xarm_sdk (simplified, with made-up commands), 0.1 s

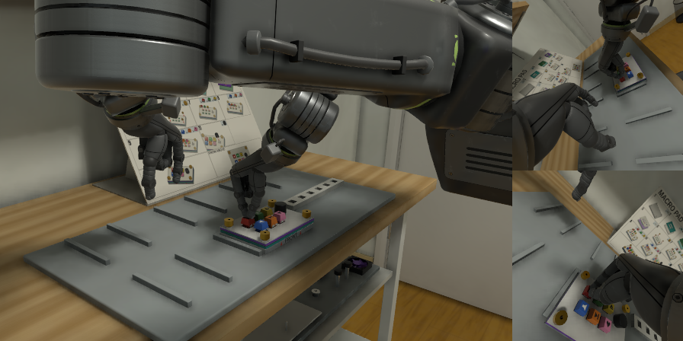R 410 96 62, 1 1 -100, 100 -2 1, 0, tips 12 33 104, 14 42 105, 5 37 57, -8 34 51, -18 33 46. L 446 243 139, 0 0 -100, -32 95 0, 41, tips 12 -3 104, 12 -76 105, 6 -36 62, -8 -33 56, -18 -33 50. Base. Camera -41 673 361, 58 -76 -30, -79 -61 3
right.set_servo_cartesian([409.6, 96.3, 61.6, 179.6, -0.3, 88.7])
right.set_gripper_position(0)
right.move_thumb(12.0, 33.3, 104.1)
right.move_index(14.4, 41.9, 105.0)
right.move_middle(5.0, 36.9, 57.4)
right.move_ring(-8.2, 34.4, 50.8)
right.move_little(-18.1, 33.3, 46.2)
left.set_servo_cartesian([446.1, 243.0, 139.1, -180.0, 0.1, -161.3])
left.set_gripper_position(429)
left.move_thumb(12.3, -2.5, 104.1)
left.move_index(12.5, -75.5, 105.4)
left.move_middle(5.6, -36.1, 62.3)
left.move_ring(-8.2, -33.5, 55.7)
left.move_little(-18.1, -33.1, 50.2)
base.move(0.0, 0.0, 0.0)

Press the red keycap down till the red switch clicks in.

right.set_servo_cartesian([408.9, 95.5, 52.1, 180.0, -0.2, 88.7])
right.move_thumb(13.1, 41.7, 101.0)
right.move_index(15.4, 35.5, 102.2)
right.move_middle(5.0, 36.9, 57.9)
right.move_ring(-8.3, 34.6, 51.4)
right.move_little(-17.8, 33.3, 46.8)
left.set_servo_cartesian([446.9, 243.2, 139.0, -180.0, 0.0, -161.2])
left.set_gripper_position(427)
left.move_thumb(12.3, -2.6, 104.1)
left.move_index(12.5, -75.7, 105.4)
left.move_middle(5.6, -36.1, 62.4)
left.move_little(-18.0, -33.2, 50.2)
base.move(-0.1, 0.0, 0.0)
